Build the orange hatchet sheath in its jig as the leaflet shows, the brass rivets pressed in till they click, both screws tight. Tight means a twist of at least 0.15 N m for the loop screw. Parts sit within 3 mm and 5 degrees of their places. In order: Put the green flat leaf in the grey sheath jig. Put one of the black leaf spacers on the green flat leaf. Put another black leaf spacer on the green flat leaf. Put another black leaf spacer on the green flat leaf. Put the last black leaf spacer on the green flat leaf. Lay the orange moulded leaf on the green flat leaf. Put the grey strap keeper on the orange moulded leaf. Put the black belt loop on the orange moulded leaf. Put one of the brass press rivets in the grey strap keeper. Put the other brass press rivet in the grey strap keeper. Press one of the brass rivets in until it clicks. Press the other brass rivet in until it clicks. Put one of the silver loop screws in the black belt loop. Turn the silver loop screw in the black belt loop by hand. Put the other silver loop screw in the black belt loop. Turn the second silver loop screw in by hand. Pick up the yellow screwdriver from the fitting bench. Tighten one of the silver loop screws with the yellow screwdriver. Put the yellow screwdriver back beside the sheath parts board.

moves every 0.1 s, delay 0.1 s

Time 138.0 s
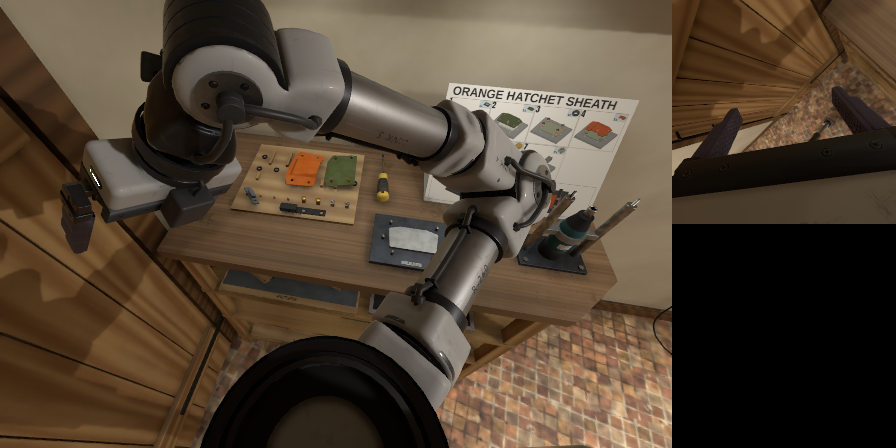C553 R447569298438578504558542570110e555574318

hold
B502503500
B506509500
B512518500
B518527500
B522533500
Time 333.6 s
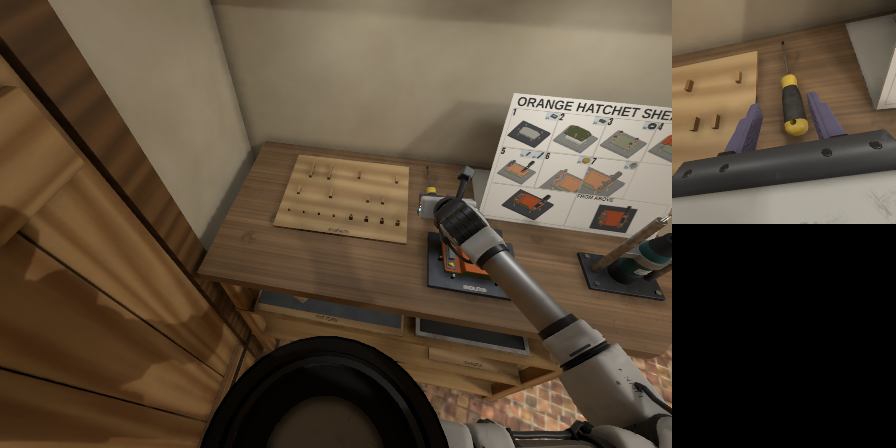C553 R562644380507556583600500491056e586602246

hold
hold
hold
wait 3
R501507505
R502514511500501500500
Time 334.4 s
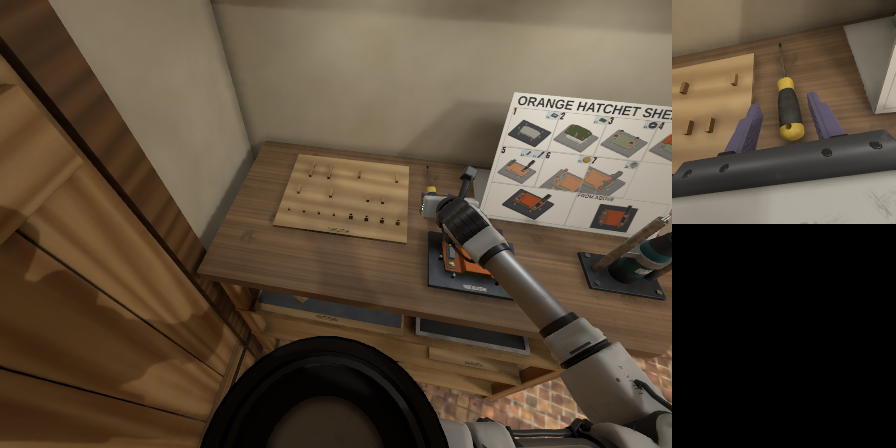C553 R563645381507556583600500491056e586603246

R502520512
R502521510
R501519506
R500516503
R500510501
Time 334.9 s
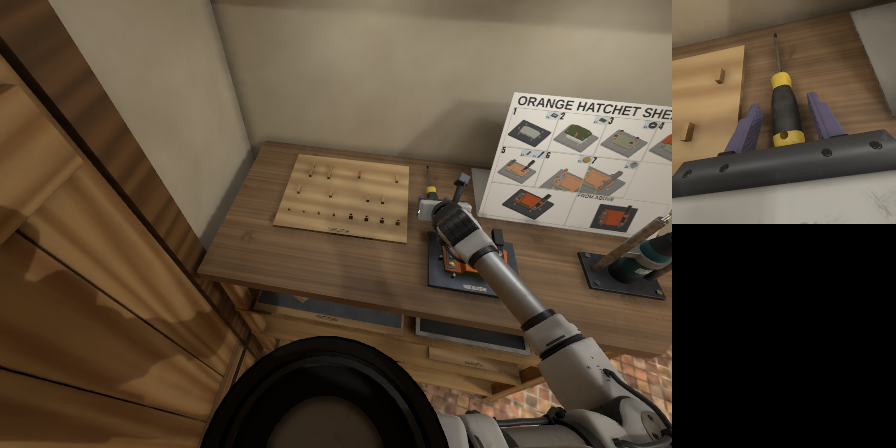C553 R564655385508556583600500490056e584610250

hold
hold
R500500500500500500460
R500500500500500500460
R500500500500500500460
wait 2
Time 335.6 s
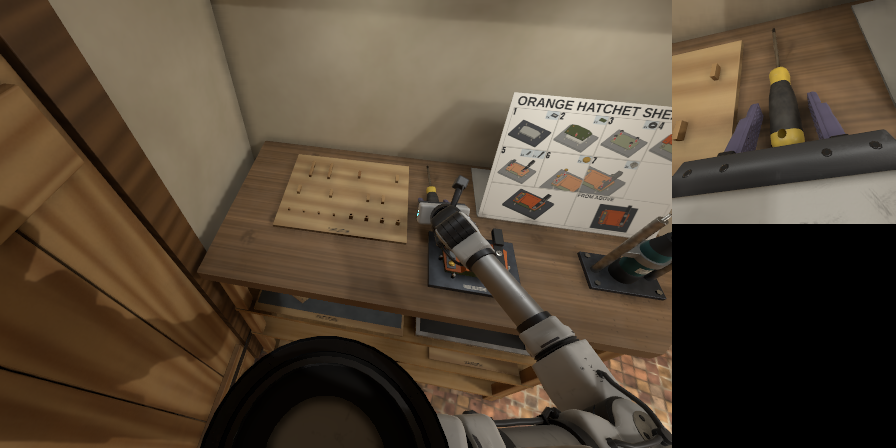C553 R564656385508556583600500490042e583611250

R500500500500500500460
R500500500500500500490
R500500500500500500490
R500500500500500500490
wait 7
R500499500
Re501496501
hold
hold
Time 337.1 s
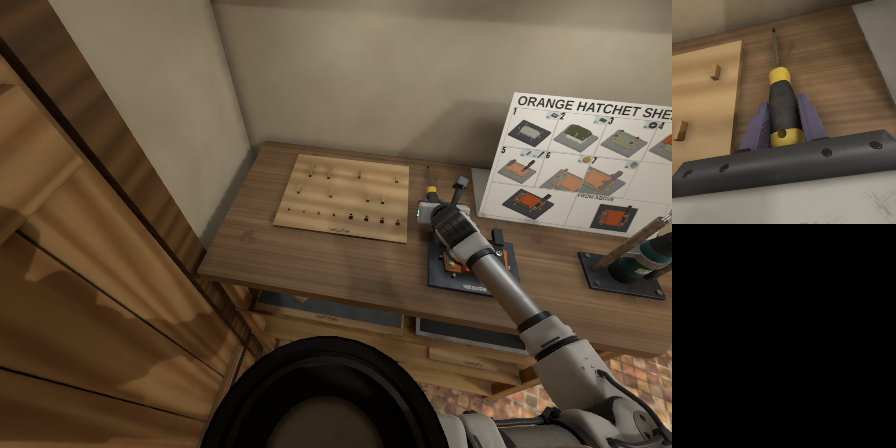C553 R564656385508556582600500490033e584610250

hold
R499492500
R498485498
R493480491498500500500
R489478482495499500500
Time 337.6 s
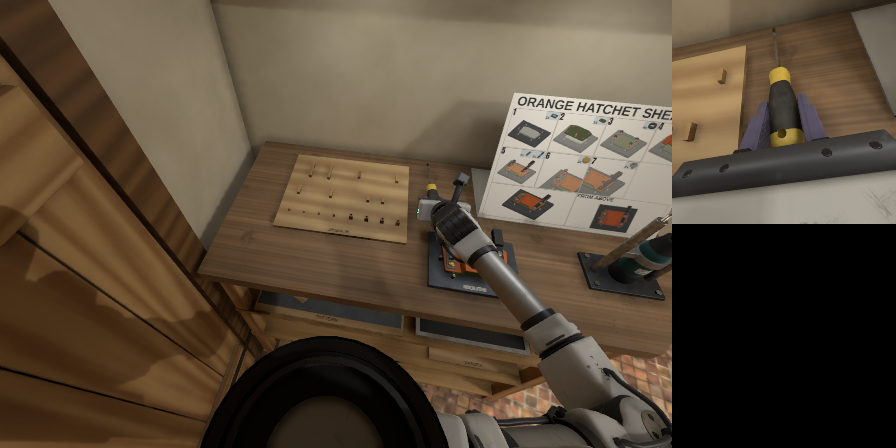C553 R563651384508557582600500490033e585607249

R487473472490498501500
R490469464485497502500e514436491
R495465460479495502500e512416493
R499463459475494501500
R504462460472494501500
